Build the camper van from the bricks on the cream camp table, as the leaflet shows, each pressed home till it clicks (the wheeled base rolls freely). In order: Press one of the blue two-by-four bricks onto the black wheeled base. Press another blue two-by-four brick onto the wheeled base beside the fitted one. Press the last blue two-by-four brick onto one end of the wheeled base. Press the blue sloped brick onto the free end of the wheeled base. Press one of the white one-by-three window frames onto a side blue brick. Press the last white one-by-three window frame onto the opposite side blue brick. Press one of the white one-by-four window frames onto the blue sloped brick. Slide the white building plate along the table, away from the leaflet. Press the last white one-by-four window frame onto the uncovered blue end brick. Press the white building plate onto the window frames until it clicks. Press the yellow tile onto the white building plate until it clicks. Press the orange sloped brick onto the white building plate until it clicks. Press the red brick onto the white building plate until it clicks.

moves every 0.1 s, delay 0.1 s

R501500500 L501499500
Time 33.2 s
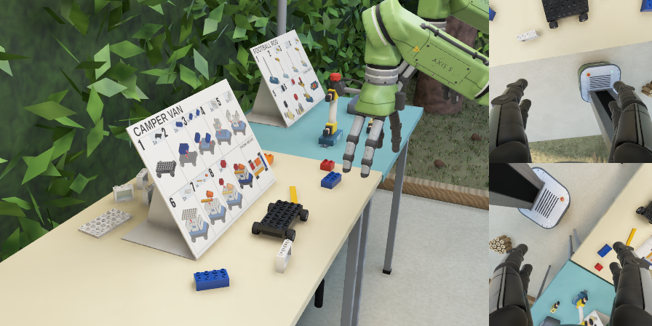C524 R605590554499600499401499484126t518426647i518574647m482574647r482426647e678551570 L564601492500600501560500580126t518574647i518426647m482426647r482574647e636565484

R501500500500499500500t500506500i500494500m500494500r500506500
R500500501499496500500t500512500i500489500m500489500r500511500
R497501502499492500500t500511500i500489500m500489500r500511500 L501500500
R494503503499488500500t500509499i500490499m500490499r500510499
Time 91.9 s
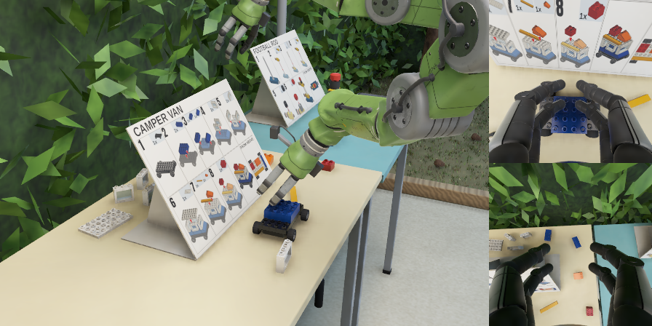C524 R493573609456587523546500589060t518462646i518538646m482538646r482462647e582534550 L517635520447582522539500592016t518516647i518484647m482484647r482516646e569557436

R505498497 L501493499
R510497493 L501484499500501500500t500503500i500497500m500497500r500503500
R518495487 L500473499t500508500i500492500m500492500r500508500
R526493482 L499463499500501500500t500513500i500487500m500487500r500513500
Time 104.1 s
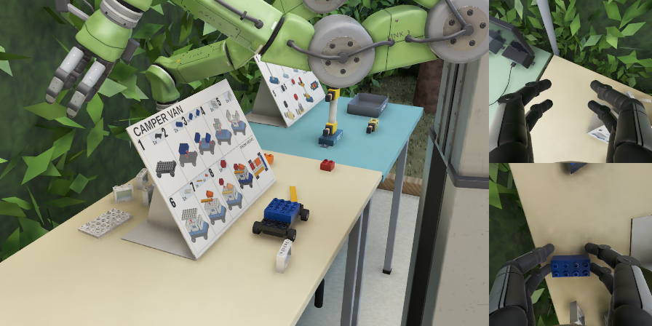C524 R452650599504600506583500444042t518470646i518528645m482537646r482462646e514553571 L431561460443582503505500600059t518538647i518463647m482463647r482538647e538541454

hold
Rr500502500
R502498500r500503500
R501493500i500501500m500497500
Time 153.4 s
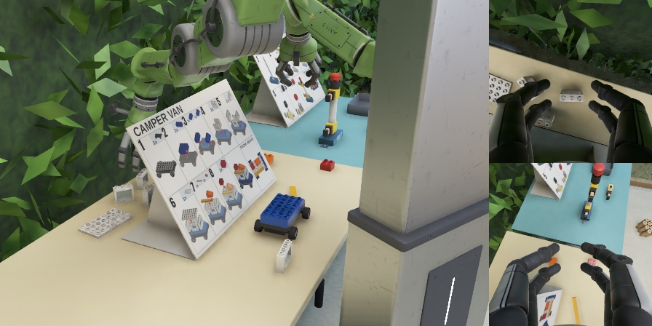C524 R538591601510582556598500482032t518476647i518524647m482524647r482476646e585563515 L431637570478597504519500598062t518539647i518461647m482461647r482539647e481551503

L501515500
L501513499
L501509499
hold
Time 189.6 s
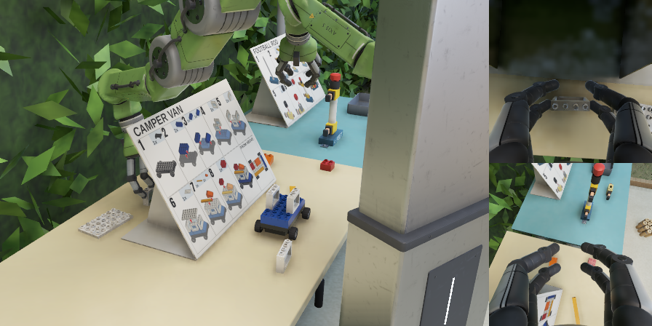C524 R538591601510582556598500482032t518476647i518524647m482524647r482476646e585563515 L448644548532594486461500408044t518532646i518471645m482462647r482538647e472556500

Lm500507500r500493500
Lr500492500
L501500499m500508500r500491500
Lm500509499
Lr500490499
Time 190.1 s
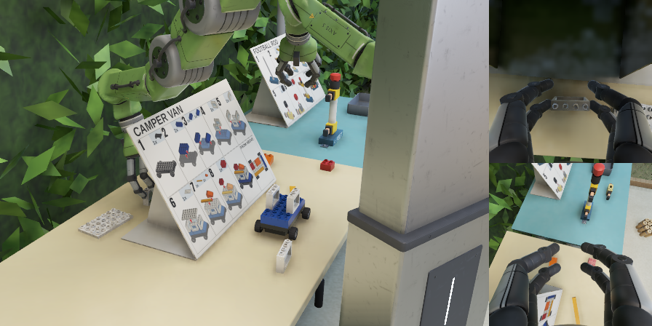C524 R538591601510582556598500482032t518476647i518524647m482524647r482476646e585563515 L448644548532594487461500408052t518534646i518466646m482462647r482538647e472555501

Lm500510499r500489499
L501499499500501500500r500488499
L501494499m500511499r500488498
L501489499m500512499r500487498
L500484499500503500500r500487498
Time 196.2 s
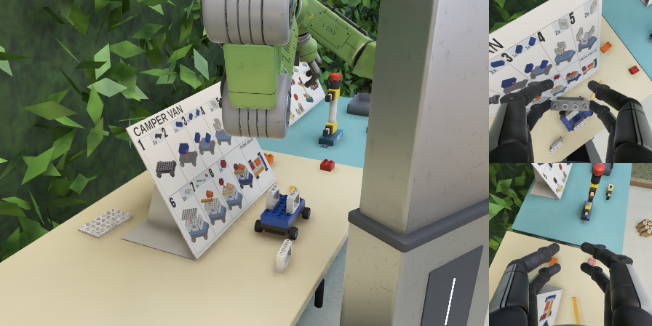C524 R538591601510582556598500482032t518476647i518524647m482524647r482476646e584563516 L507590535481589541589499545052t518534646i518466646m482463647r482537647e506558438

L521516493497519500500
L521516494497519500500
L520517495497519500500m500540487r500460487
L519518496497519500500
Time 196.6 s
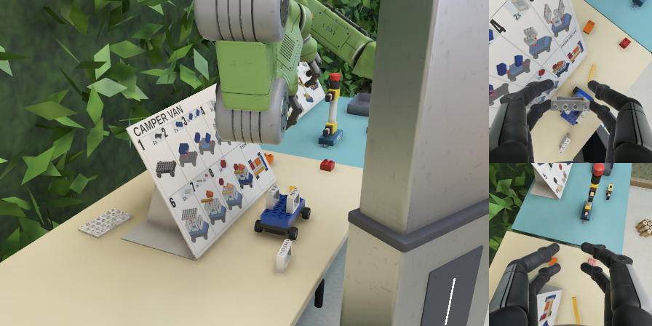C524 R538591601510582556598500482032t518476647i518524647m482524647r482476646e584563516 L516597533492591540598501518052t518534646i518466646m482463647r482536647e505559435

L519518496497519500500
L519519497497518499500
L518520498497518499500
L516522500498519499500
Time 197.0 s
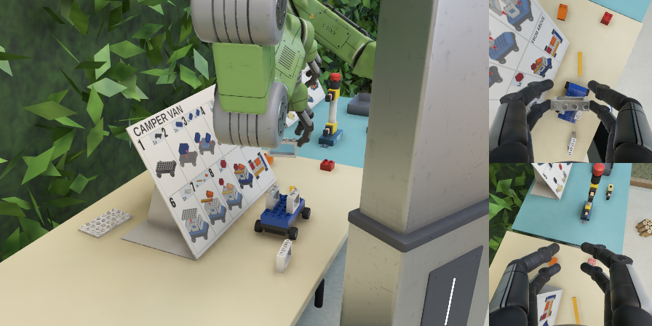C524 R538591601510582556598500482032t518476647i518524647m482524647r482476646e584563516 L525606531503593537599501490052t518534646i518466646m482463647r482536647e504560435

L514522501499518499500
L510521501499516499500
L505518501499513499500
L502514500500508500500
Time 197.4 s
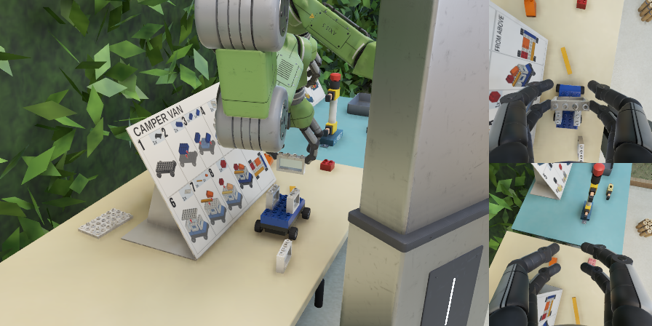C524 R538591601510582556598500482032t518476647i518524647m482524647r482476646e584563516 L530615532512594533594500465052t518534646i518466646m482463647r482536647e505562436

L501509499500504500500
L501505499
hold
hold
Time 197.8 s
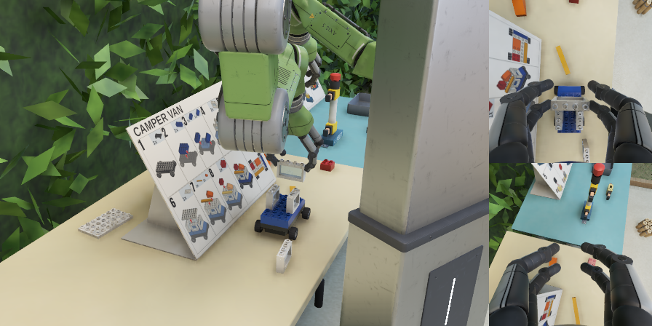C524 R538591601510582556598500482032t518476647i518524647m482524647r482476646e584563516 L530619532514594532591500459052t518534646i518466646m482463647r482536647e505563437

L500499499
L500500499
L499504500
L499510500500499500500
L500517500
L500521500
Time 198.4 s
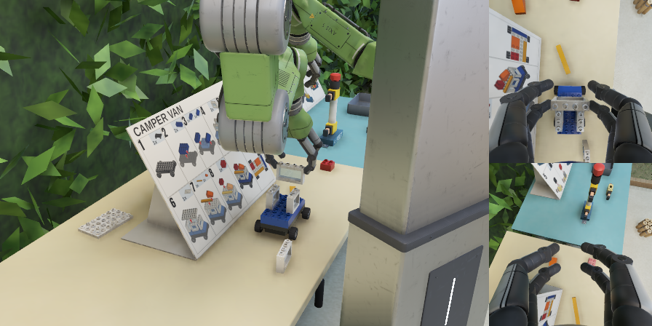C524 R538591601510582556598500482032t518476647i518524647m482524647r482476646e584563516 L530621532514594532592500460052t518534646i518466646m482463647r482536647e505564437

L500519499
L500512499
L500507499501500500500
L500504499
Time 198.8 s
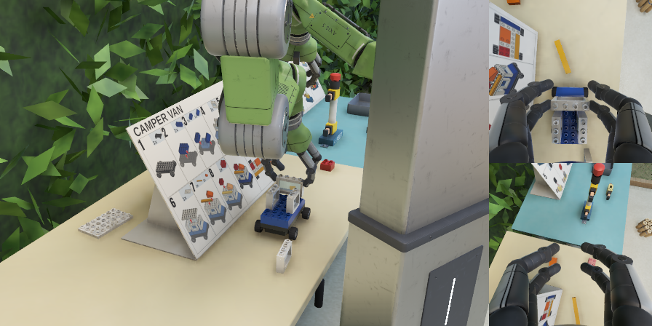C524 R538591601510582556598500482032t518476647i518524647m482524647r482476646e584563516 L530629532514594532592500461052t518534646i518466646m482463647r482536647e505565437

L501503499
L501503499
Le501507501
hold
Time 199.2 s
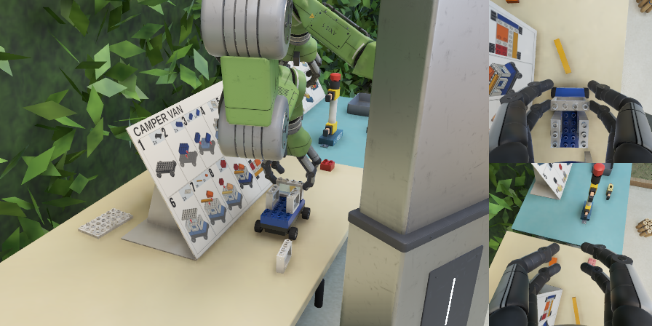C524 R538591601510582556598500482032t518476647i518524647m482524647r482476646e584563516 L530631532514594532592500461052t518534646i518466646m482463647r482536647e505566437

hold
hold
L500503499
L500505499
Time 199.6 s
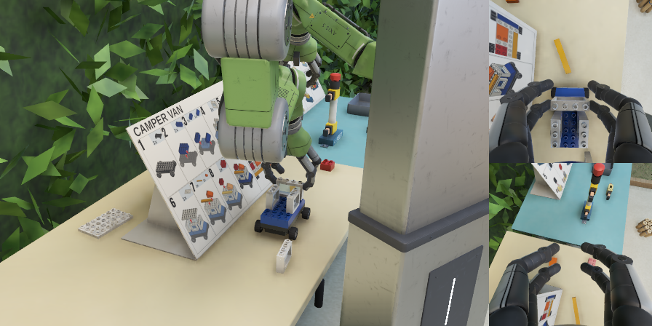C524 R538591601510582556598500482032t518476647i518524647m482524647r482476646e584563516 L530631532514594532592500461052t518534646i518466646m482463647r482536647e505567437

L500506498
L500508497499500500500
L500509497
L500509497
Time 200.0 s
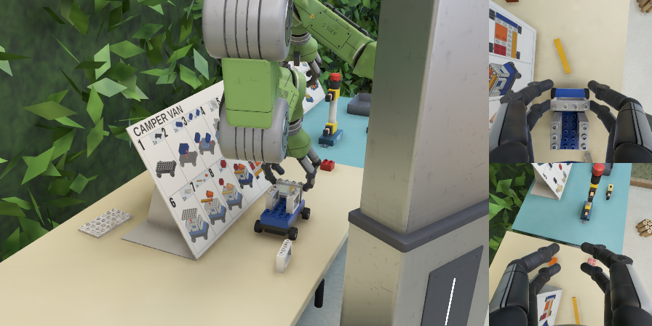C524 R538591601510582556598500482032t518476647i518524647m482524647r482476646e585563516 L530632532514594532592500461052t518534646i518466646m482463647r482536646e505567437

hold
Lm500540487
Lr500461487
hold
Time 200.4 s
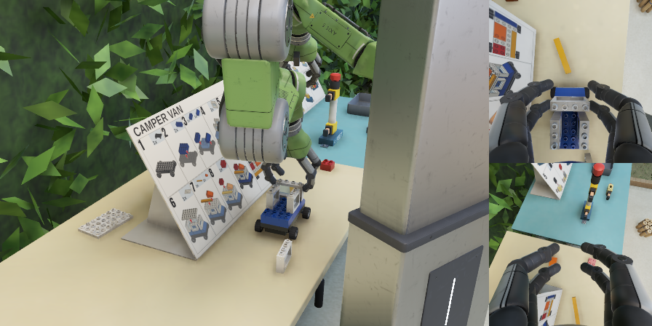C524 R538591601510582556598500482032t518476647i518524647m482524647r482476646e585563516 L530632532514594532592500461052t518534646i518466646m482463646r482536646e506567437

hold
hold
L500508498
hold
hold
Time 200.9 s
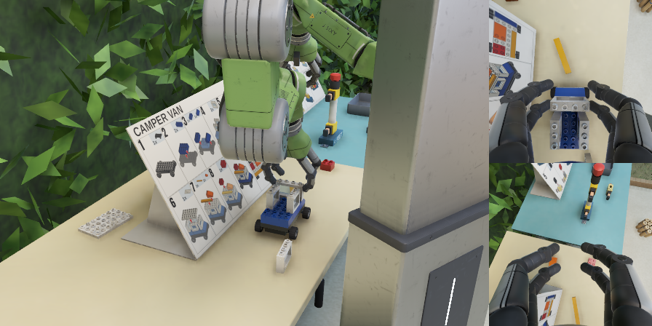C524 R538591601510582556598500482032t518476647i518524647m482524647r482476646e585563516 L530632532514594532592500461052t518534646i518466646m482463646r482536646e506567437

hold
L500508498
hold
L500508498
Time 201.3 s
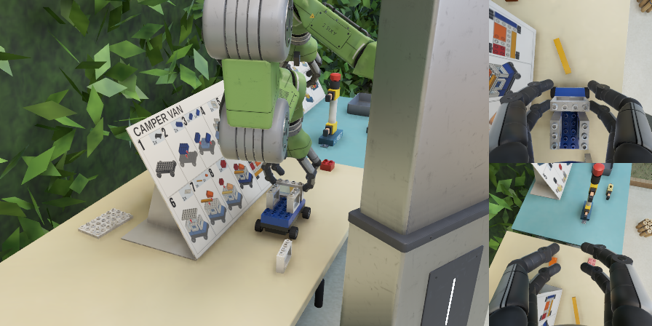C524 R538590601510582556598500482032t518476647i518524647m482524647r482476646e585563516 L530632533514594532592500461052t518534646i518466646m482463646r482536646e506567437

hold
hold
hold
L500508498r500461488
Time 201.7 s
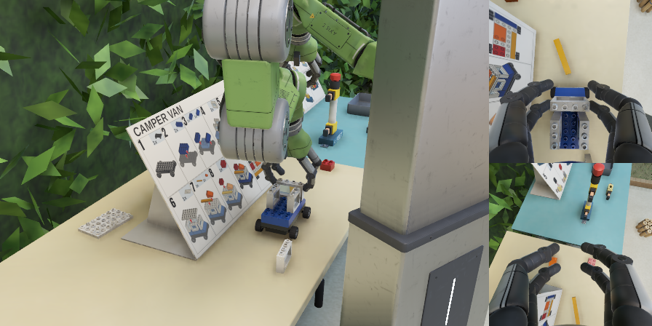C524 R538590601510582556598500482032t518476647i518524647m482524647r482476646e585563516 L530632533514594532592500461052t518534646i518466646m482463646r482536646e506567438

L501508499
hold
hold
hold
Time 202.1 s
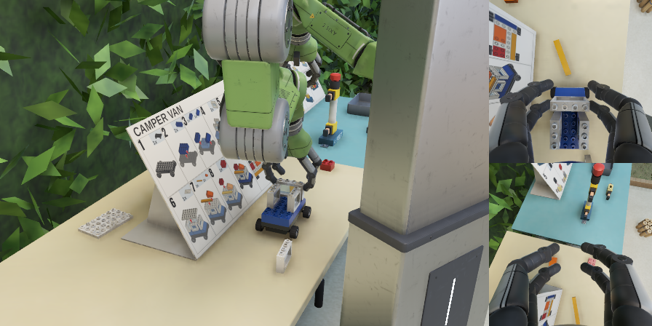C524 R538590601510582556598500482032t518476647i518524647m482524647r482476646e584563516 L531632533514594532592500461052t518534646i518466646m482463646r482536646e506567438

hold
L500509497
L500511497
hold
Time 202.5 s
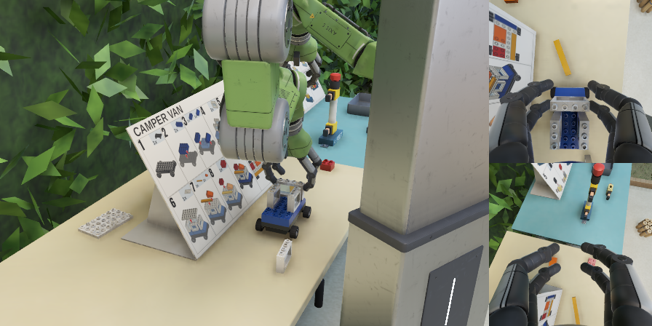C524 R538590601510582556598500482032t518476647i518524647m482524647r482476646e584563516 L531632533514594532592500461052t518534646i518466646m482463646r482536646e506567438

hold
Lm500540487
hold
hold
L499507496
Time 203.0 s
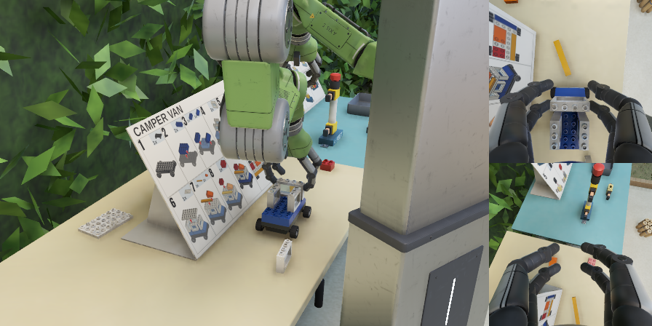C524 R538590601510582556598500482032t518476647i518524647m482524647r482476646e585563516 L531632534514594532592500461052t518534646i518466646m482463646r482536646e506567438

L499503495
L499500495
L500497497r500462488
L500497498501500500500
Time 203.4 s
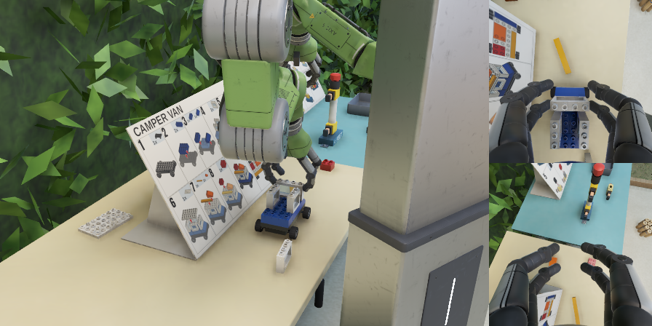C524 R538591601510582556598500482032t518476647i518524647m482524647r482476646e584563516 L530632532514594532592500461052t518534646i518466646m482463646r482536646e506567437

Lr500461488
hold
hold
L501498500r500461487
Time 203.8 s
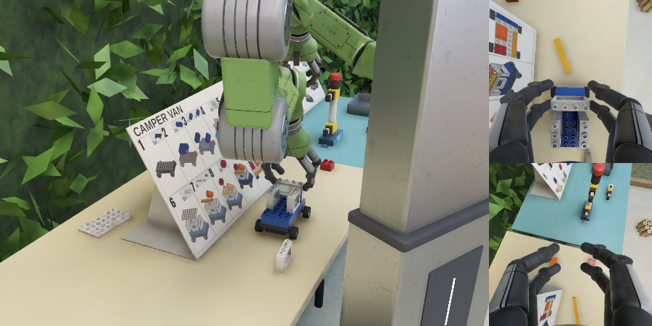C524 R538590601510582556598500482032t518476647i518524647m482524647r482476646e584563516 L530631532514594532592500461052t518534646i518466646m482464646r482536647e505567437

L500497500
L500497499
L500499498500499500500
L500501499
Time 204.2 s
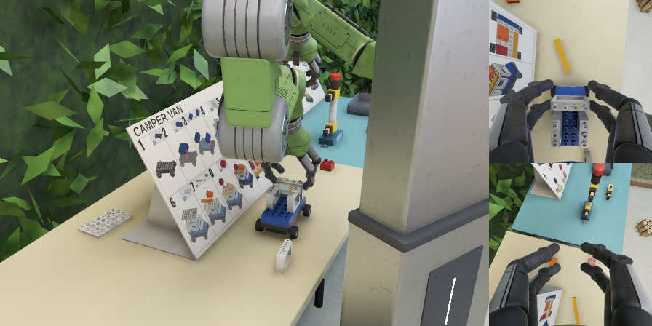C524 R538591601510582556598500482032t518476647i518524647m482524647r482476646e584563516 L530630532514594532592500461052t518534646i518466646m482464646r482537647e505567436

L500502499r500460487
L501502499
hold
hold
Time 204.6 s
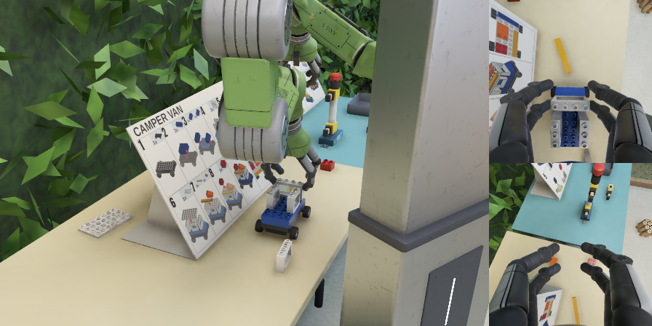C524 R538591601510582556598500482032t518476647i518524647m482524647r482476646e584563516 L530631532514594533592500461052t518534646i518466646m482463646r482536647e505567436

hold
L500498499
L500497499
L500497499
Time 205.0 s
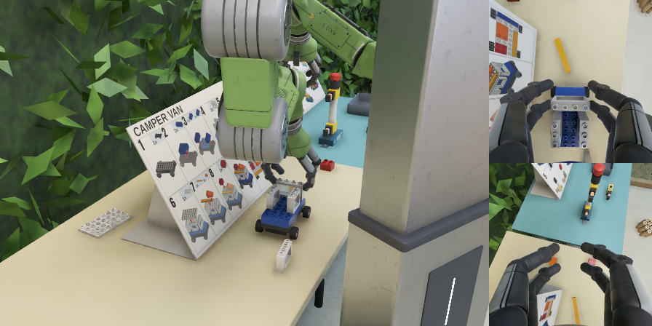C524 R538591601510582556598500482032t518476647i518524647m482524647r482476646e584563516 L530631532514594532592500461052t518534646i518466646m482463646r482536647e505567436

hold
L500500499
L501502499
L501502499
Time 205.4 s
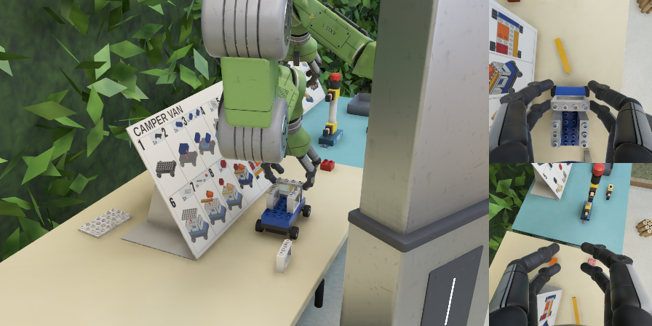C524 R538591601510582556598500482032t518476647i518524647m482524647r482476646e584563516 L530631532514594532592500461052t518534646i518466646m482463646r482536647e505567436

hold
hold
L500498499
L500497499
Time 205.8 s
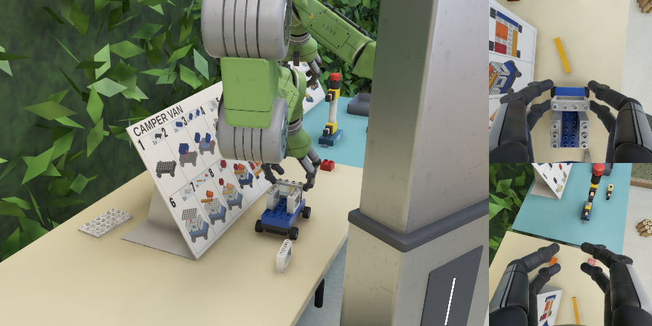C524 R538591601510582556598500482032t518476647i518524647m482524647r482476646e584563516 L530631532514594532592500461052t518534646i518466646m482463646r482536647e505567436

L500497499
L501498499500499500500
L501501499
L500503499
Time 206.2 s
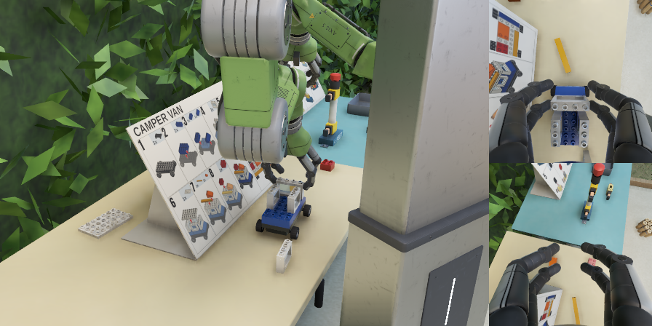C524 R538591601510582556598500482032t518476647i518524647m482524647r482476646e584563516 L530630531514594533593500462052t518534646i518466646m482463646r482536647e505567436

hold
hold
hold
L501498499
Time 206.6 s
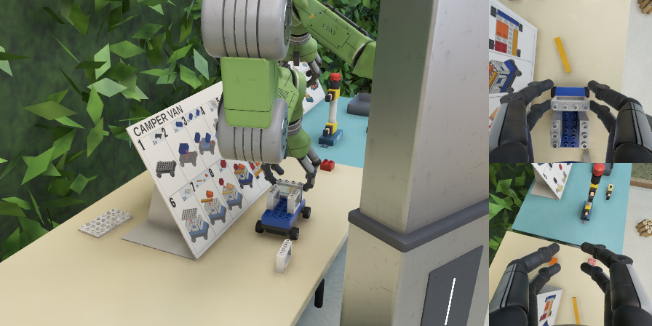C524 R538591601510582556598500482032t518476647i518524647m482524647r482476646e584563516 L530631531514594533593500462052t518534646i518466646m482463646r482536647e505567436

L501497499
L500497499
hold
L500501499
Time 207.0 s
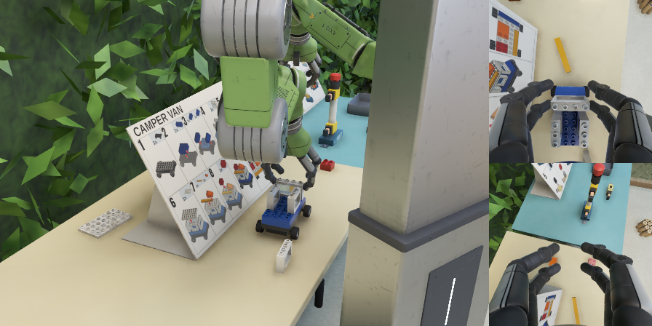C524 R538591601510582556598500482032t518476647i518524647m482524647r482476646e584563516 L530630531514594533593500462052t518534646i518466646m482463646r482536647e505567436

L500502499
hold
hold
L501499499
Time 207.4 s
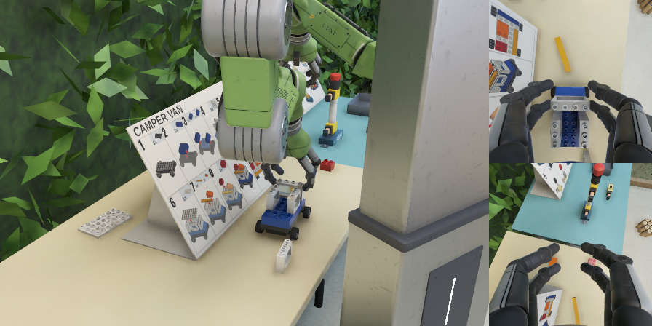C524 R538591601510582556598500482032t518476647i518524647m482524647r482476646e584563516 L530631531514594533593500462052t518534646i518466646m482463646r482536647e505567436

L501497499
L500497499
L500499499500499500500
L500501499
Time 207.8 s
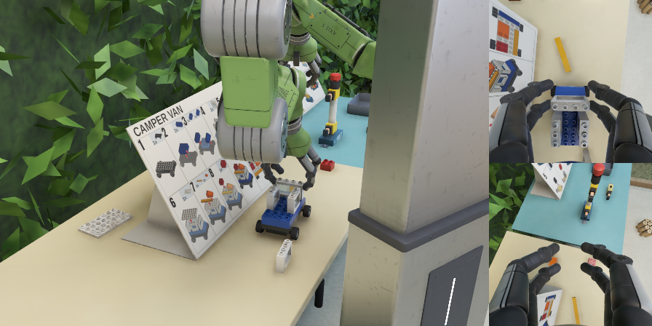C524 R538591601510582556598500482032t518476647i518524647m482524647r482476646e584563516 L530630531514594533593500462052t518534646i518466646m482463646r482536647e505566436

L500502499
hold
hold
hold
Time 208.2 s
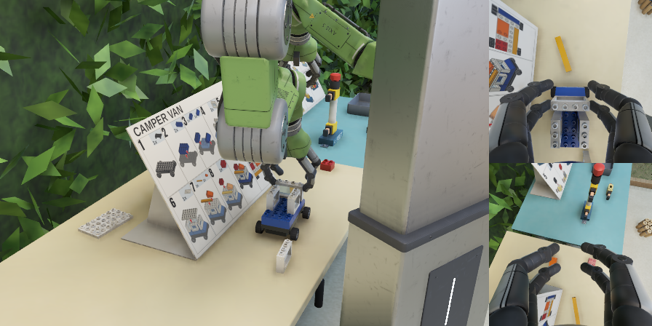C524 R538591601510582556598500482032t518476647i518524647m482524647r482476646e584563516 L530631531513594533593500463052t518534646i518466646m482463646r482536647e505567435

hold
L501501499t500507500i500494500m500534489r500466489
Lt500511500i500489500m500529492r500471492
L500501499t500510500m500528492r500472492
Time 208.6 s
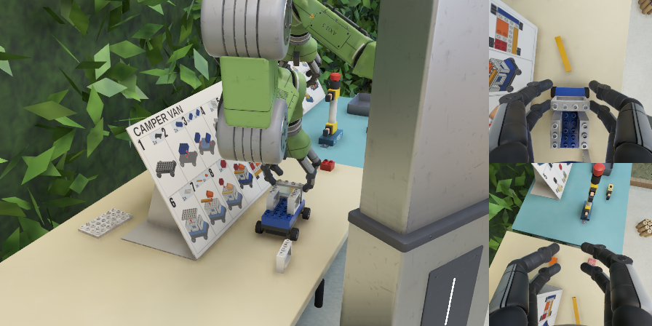C524 R538591601510582556598500482032t518476647i518524647m482524647r482476646e584563516 L530631531513594533593500463058t518537646i518463646m482463646r482537647e505567435

Lm500526493r500474493
Lm500525494r500475493
Lm500523494r500477494
Lm500522495r500478495
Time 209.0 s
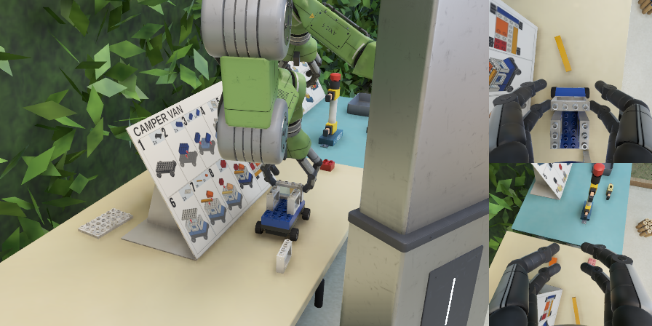C524 R538591601510582556598500482032t518476647i518524647m482524647r482476646e584563516 L530632531513594533593500463074t518545646i518456646m482463646r482537646e505567435

Lm500520495r500479495
L501500500m500519496r500481496
Lm500517496r500482496
Lm500516497r500484497
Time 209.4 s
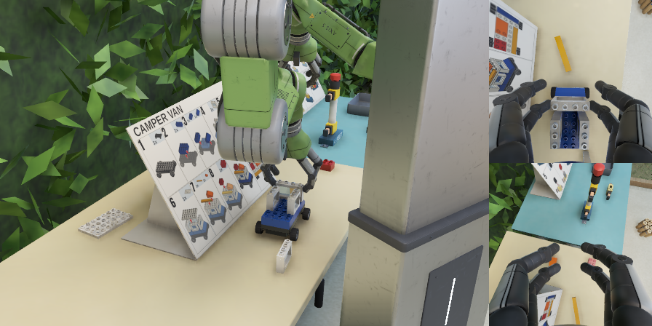C524 R538591601510582556598500482032t518476647i518524647m482524647r482476646e584563516 L530632531513594533593500463074t518545646i518455646m482463646r482537646e505567436

L500500499m500515497r500485497
Lm500513497r500487497
Lm500512498r500488498
Lm500510498r500490498
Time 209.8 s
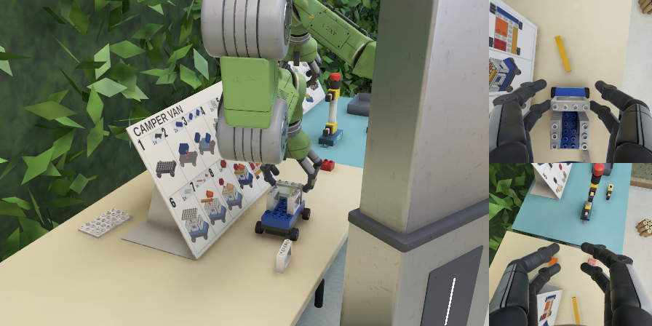C524 R538591601510582556598500482032t518476647i518524647m482524647r482476646e584563516 L530632531513594533593500463074t518545646i518455646m482463646r482537646e505567436

Lm500509499r500491499
Lm500507499r500492499
Lm500506500r500494500
Lm500505500r500495500
Lm500503500r500496500
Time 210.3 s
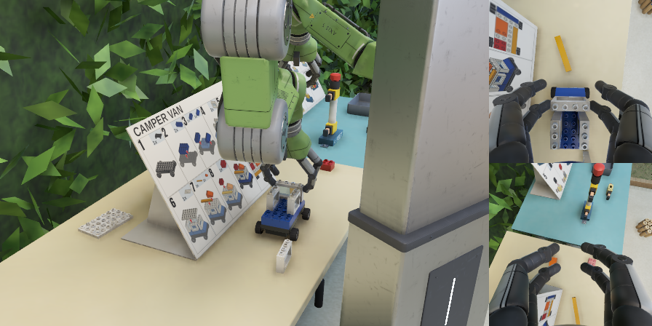C524 R538591601510582556598500482032t518476647i518524647m482524647r482476646e584563516 L530632531513594533593500463074t518545646i518455646m482462646r482538646e505567435

Lm500502500r500498500
Lm500501500r500499500
Lm500500501r500500501
Lm500499500r500501500
Lm500498500r500502500
Lm500497500r500503500
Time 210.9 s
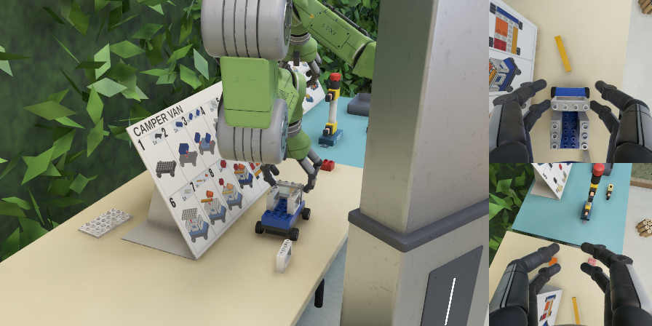C524 R538591601510582556598500482032t518476647i518524647m482524647r482476646e584563516 L530632531513594533593500463074t518545646i518455646m482461647r482540647e505567436

Lm500495500r500504500
Lr500504500
Lm500497500r500503500
L501497499
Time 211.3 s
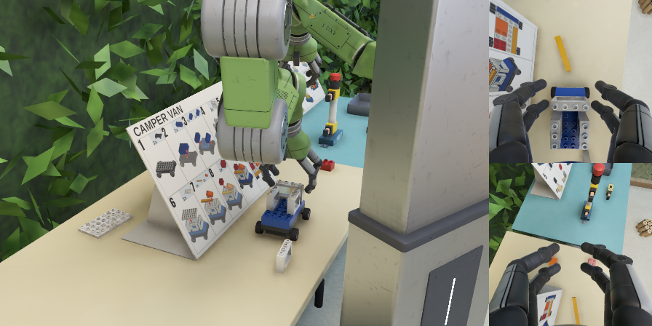C524 R538591601510582556598500482032t518476647i518524647m482524647r482476646e584563516 L530632531513594533593500463074t518545646i518455646m482456647r482544647e505567436

L501492499
L500484499501500500500
L500476500502499500500
L500468499504498499500
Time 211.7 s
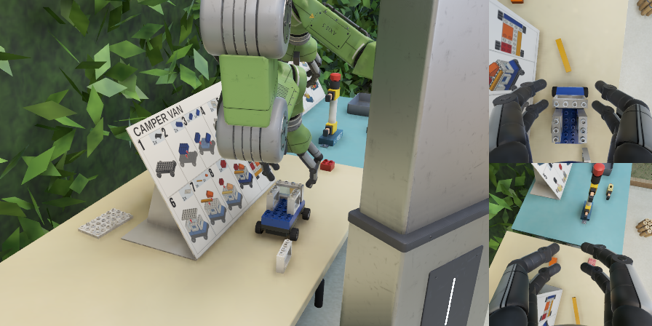C524 R538591601510582556598500482032t518476647i518524647m482524647r482476646e584563516 L530627531513593534593500463074t518545646i518455646m482455647r482544647e505566435

L500463498507497497500
L498465496508496497500
L497470495507497498500
L497479496506498498500
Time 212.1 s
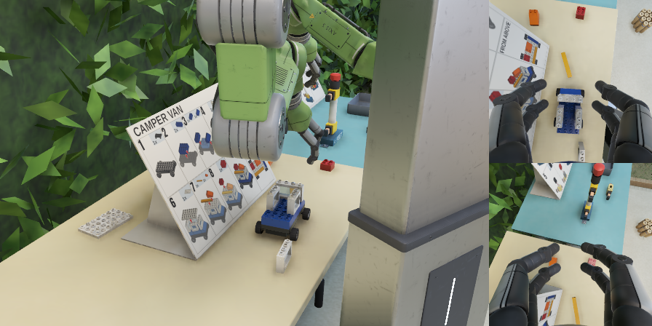C524 R538591601510582556598500482032t518476647i518524647m482524647r482476646e584563516 L529612530515589543595500468074t518545646i518455646m482455647r482544647e504563429

L498488497504498499500
L499494497
L500498498501500500500
Le501512501
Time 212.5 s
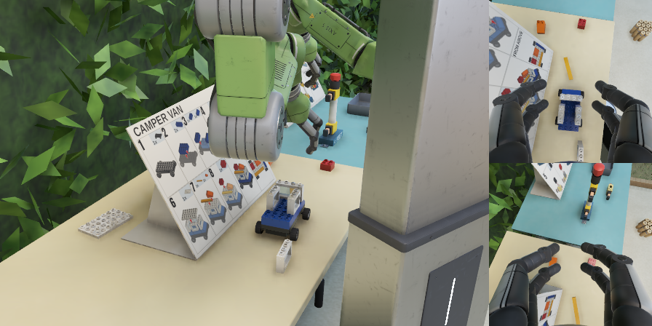C524 R538591601510582556598500482032t518476647i518524647m482524647r482476646e584563516 L528607529515587548595500470074t518545646i518455646m482455647r482544647e503561424

hold
Le501508503
hold
hold
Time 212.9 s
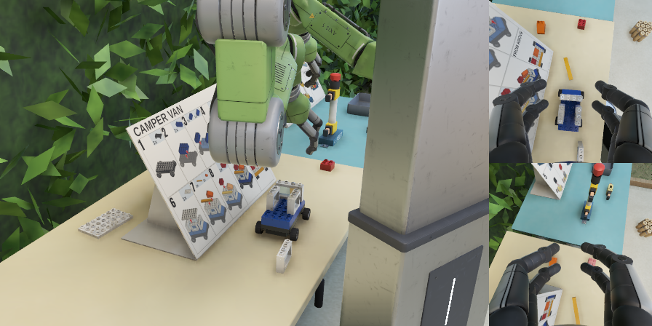C524 R538591601510582556598500482032t518476647i518524647m482524647r482476646e584563516 L528607529515586548595500469074t518545646i518455646m482455647r482544647e503563424

hold
B495500496
B483499487
B468499476
